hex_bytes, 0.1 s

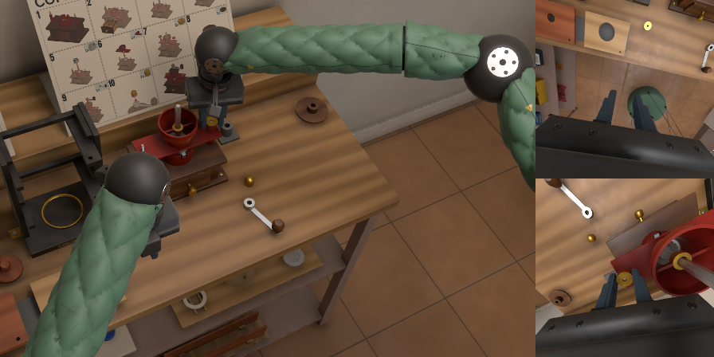R 21 1130 925, 0 100 0, -97 0 -24, 26. L -81 1003 531, -1 100 0, 88 0 47, 30. Camera 2065, 10 82 57, 99 -12 0

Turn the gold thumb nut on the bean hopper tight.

8008018008037FEA72D84800800800800800800BAE
